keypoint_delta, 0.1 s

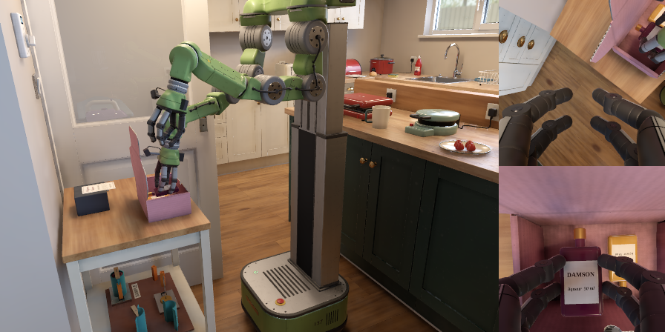R -323 505 1248, -23 97 -10, -41 0 91, 35, tips 19 -25 145, 18 26 145, -18 30 147, -18 -32 147. L -265 284 1076, -32 93 -20, 47 33 82, 21, tips 19 19 146, 18 -19 147, -18 -19 147, -18 19 147. Base. Camera 1394, -1 33 94, 100 3 0

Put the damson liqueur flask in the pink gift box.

R500532500495500511507500483t500506498i501487496m501486497r501518496 L500500500501501503497497496t500500500i500500500m500500500r500500500 B500500500
